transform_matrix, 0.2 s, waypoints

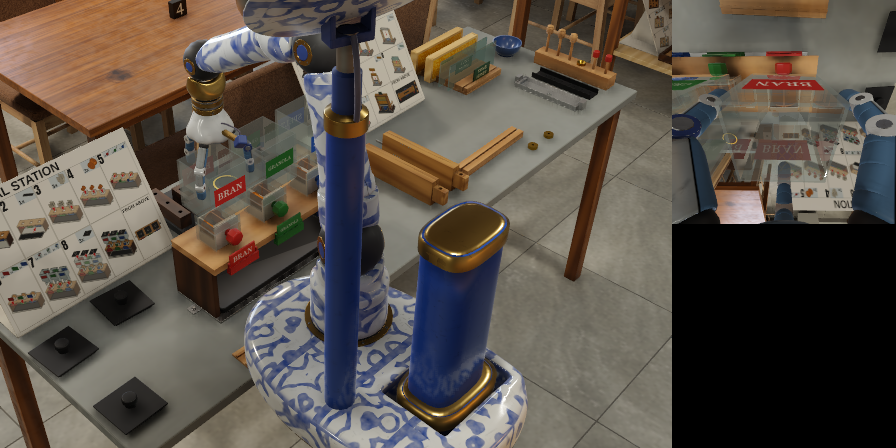R 458 -31 325, 1 -1 -100, 50 87 -1, 127, tips 0 -72 146, 62 36 146, -61 36 147. Base. Camera -711 868 1342, 53 -58 -62, -73 -69 1
matrix: -0.866 0.500 0.013 0.458 0.500 0.866 -0.014 -0.031 -0.018 -0.006 -1.000 0.325; gripper: 0.127; thumb: 0.000 -0.072 0.146; index: 0.062 0.036 0.146; middle: -0.061 0.036 0.147
base: 0.000 0.000 0.000

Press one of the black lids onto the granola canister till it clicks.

matrix: -0.866 0.500 0.013 0.458 0.500 0.866 -0.014 -0.030 -0.018 -0.006 -1.000 0.329; thumb: 0.000 -0.071 0.147; index: 0.063 0.036 0.146
